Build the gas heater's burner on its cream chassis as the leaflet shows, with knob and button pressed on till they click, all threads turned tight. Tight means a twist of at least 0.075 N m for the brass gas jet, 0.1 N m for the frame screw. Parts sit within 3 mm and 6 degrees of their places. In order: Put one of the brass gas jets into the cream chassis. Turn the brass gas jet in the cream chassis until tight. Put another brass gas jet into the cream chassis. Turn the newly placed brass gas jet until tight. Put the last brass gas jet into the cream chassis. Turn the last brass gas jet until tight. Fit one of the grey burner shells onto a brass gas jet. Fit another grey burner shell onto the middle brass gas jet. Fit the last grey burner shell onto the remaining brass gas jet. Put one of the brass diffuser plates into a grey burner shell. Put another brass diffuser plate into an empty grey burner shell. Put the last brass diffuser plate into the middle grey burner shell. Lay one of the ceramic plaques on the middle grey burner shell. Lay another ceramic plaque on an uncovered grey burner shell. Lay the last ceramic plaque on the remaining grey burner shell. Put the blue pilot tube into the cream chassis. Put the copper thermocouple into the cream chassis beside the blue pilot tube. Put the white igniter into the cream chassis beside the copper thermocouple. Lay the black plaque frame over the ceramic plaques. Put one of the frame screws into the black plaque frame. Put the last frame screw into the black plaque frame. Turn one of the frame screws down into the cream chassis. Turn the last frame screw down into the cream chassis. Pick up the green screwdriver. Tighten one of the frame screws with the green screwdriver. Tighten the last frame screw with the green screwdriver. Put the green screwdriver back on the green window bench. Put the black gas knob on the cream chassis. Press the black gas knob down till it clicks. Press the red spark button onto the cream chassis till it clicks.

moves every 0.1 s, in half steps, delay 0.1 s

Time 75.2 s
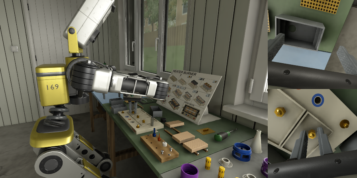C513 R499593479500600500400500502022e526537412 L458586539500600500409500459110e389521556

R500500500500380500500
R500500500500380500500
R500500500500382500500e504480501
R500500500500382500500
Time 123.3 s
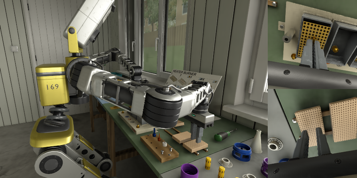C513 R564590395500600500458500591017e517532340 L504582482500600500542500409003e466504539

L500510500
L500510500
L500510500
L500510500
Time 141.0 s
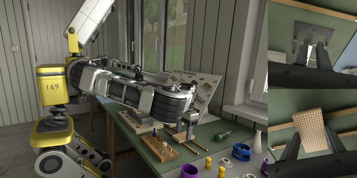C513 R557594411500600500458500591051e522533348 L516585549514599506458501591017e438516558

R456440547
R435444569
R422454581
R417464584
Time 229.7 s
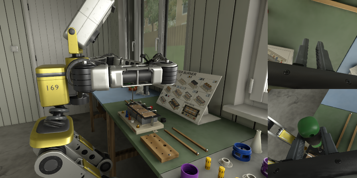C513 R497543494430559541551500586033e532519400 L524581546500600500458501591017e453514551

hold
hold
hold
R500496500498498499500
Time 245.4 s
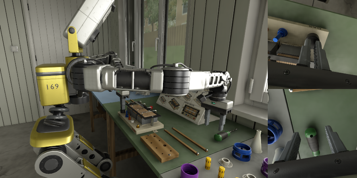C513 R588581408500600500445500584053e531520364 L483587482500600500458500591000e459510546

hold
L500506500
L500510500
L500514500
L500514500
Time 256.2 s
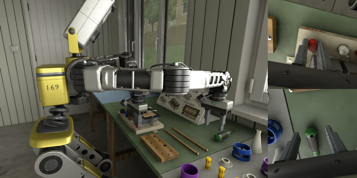C513 R588581408500600500445500584053e531520364 L505592433500600500458500591019e488511498

hold
hold
L500500500500500500517
hold
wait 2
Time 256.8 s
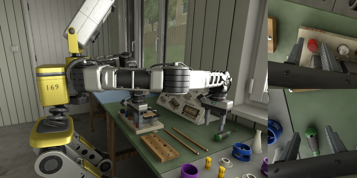C513 R588581408500600500445500584053e531520364 L505592433500600500458500591036e488511499

L499488502
L497460501
L489430502
L466412506
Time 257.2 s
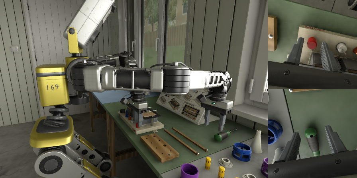C513 R588581408500600500445500584053e531520364 L505588433500600500458500591036e488509499

L445408509
L434418511
L438438511
L451460509
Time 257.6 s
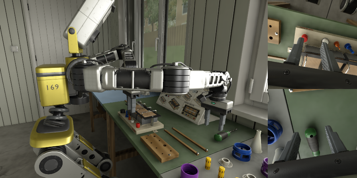C513 R588581408500600500445500584053e531520364 L495570435501600500458501591036e484498504

L468476505
L484490502
hold
hold
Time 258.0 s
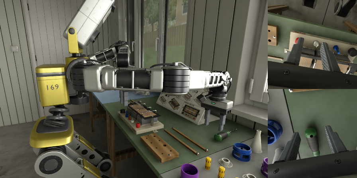C513 R588581408500600500445500584053e531520364 L488563436500600500458500591036e482494507

hold
hold
hold
hold
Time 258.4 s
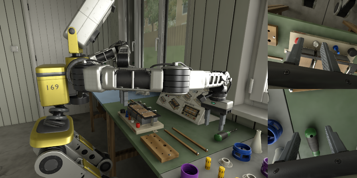C513 R588581408500600500445500584053e531520364 L488564436500600500458500591036e482494507

hold
hold
hold
hold
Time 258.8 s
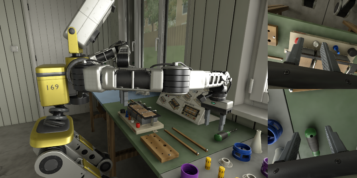C513 R588581408500600500445500584053e531520364 L488564436500600500458500591036e482494507

done
